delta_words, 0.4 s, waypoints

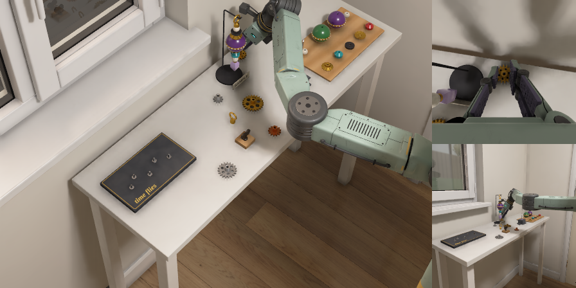R 88 1496 1554, -45 85 28, 53 0 85, 22. Camera 1541, 1 79 62, 100 -1 0

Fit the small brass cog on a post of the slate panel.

R left 1 down 14 away 1 tipaway 0
